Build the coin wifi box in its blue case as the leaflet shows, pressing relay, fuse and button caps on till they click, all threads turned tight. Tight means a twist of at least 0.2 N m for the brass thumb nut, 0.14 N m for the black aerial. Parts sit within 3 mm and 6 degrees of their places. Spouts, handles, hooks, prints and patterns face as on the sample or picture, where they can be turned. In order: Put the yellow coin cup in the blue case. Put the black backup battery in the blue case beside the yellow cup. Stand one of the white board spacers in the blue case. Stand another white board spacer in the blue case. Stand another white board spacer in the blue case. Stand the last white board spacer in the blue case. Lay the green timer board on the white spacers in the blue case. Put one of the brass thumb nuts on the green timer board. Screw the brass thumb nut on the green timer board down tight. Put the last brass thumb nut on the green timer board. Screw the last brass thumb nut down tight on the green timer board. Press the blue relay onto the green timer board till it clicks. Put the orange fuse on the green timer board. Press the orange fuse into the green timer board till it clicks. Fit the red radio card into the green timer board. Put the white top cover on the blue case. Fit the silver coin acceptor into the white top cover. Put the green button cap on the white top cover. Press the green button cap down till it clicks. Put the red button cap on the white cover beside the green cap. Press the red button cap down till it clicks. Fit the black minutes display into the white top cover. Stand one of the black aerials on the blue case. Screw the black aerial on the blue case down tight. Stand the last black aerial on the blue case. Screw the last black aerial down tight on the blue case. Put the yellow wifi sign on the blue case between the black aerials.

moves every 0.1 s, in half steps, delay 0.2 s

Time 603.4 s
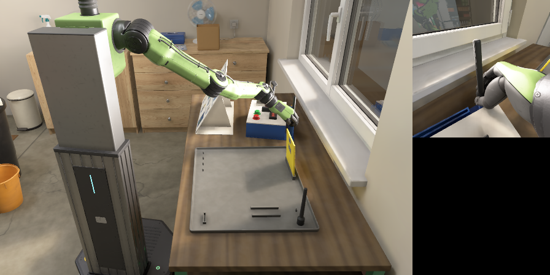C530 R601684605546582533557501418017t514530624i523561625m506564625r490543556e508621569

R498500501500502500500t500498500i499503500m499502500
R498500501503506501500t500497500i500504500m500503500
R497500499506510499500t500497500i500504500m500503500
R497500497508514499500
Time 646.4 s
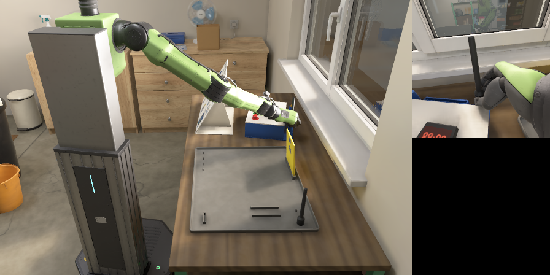C530 R600686604532577555592490461017t515529624i525560626m506561625r490540563e510618547

R498498501499520503500t504519494r500500497
R498498501499522503500t506522492i497485494m500487494
R498498501499522503500t507525491i497484493m499486493r500501498
R498496501499522503500t508528490i496482493m499484492r500501498
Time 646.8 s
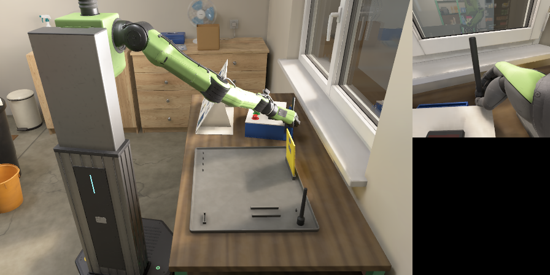C530 R600686604538578550585491448017t513529623i524560626m506562625r490540559e509619550

R500496500499522503500t508527490
R500496500499522503500t510527490r500501499
R500496500500522504500m499483491
R499496498500522504500
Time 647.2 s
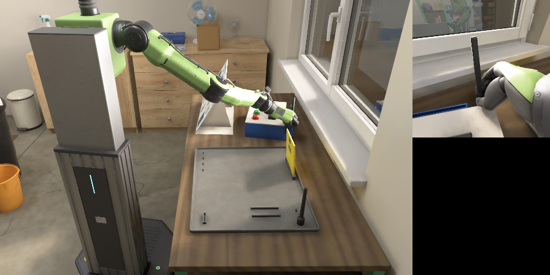C530 R600686604543579543577493436015t511530623i524559626m506562626r490541557e508621554

R499494498500522504500t512527490r499501499
R499494498502522504500
R499496498502522505500t515527490i496483492m500482491
R499496498502520505500
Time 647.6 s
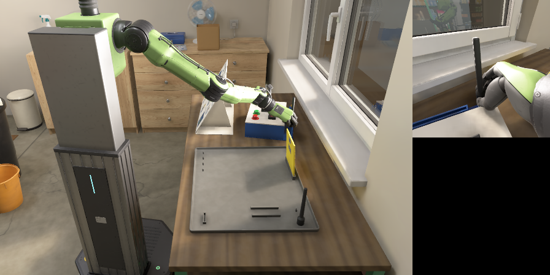C530 R600686604546581537567496426015t510530623i524559626m505563626r490543556e508622560

R499496498502520505500
R498494496504520505500t517527490m499481490
R497496497504520505500
R497496497503514503500t520527489i497484493
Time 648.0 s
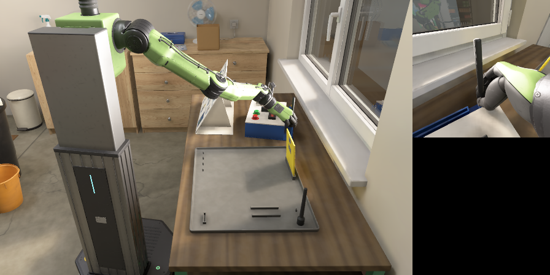C530 R600686605547582532557500418015t509530623i523558625m506563626r489543556e508622566

hold
Rt510526490i498486495
Rt498519493i498489495m499482491
Rt490512495m500488494
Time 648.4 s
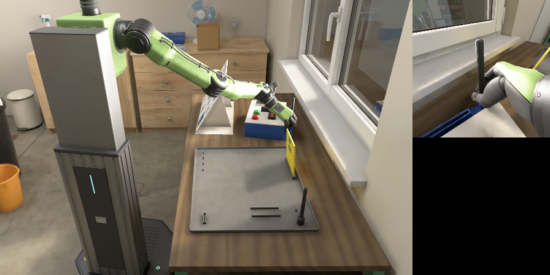C530 R601686604548583530550503414001t529541620i522553624m506560624r489543556e508621570

hold
Rt495509497i499494498m501491496
R495496504501496497500t499503499i500498499m499497499
R495496504498490496500t501499500i500501500m499500500
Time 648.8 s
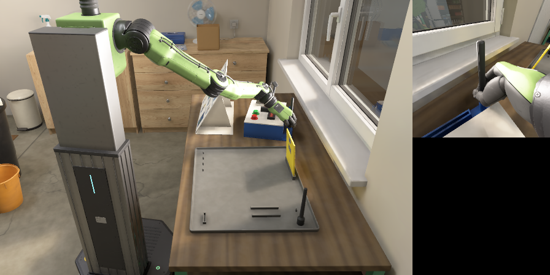C530 R600686603548583530550502413000t528543619i522552623m505559624r489543556e508621569

R497496503498488496500t500498500i500502499m499501499
R497496503498490496500t500496500i500502499m499502499
Rt498495501i500504500m499504499r500500501
Rt492485503i501514501m501509500r500498505
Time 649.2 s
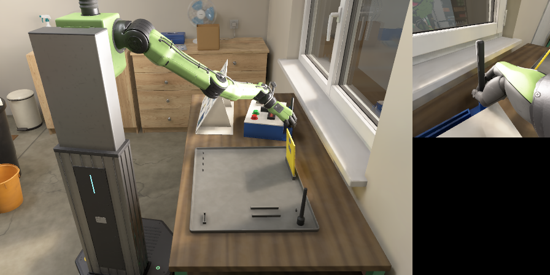C530 R600685604548582531554500416003t529541620i522556624m504562625r489543556e508622567

Rt489480505i501516502m502509501r501497506
Rt486480503i501511501m503505501r501498507
Rt491492502i501503501r501499505
Rt497501500r500500504
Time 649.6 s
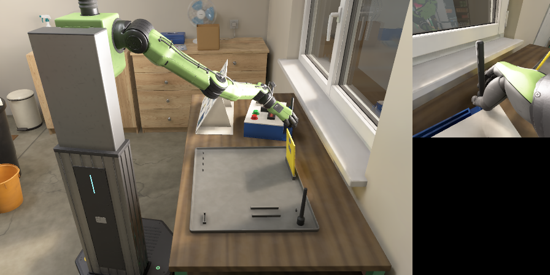C530 R600685604548582532556500417031t520524624i523570625m505571625r490540561e508622566

Rt500505500
hold
hold
R494500496498488495500i500498500
R488502492496476491500t501506499i499496499m500497499
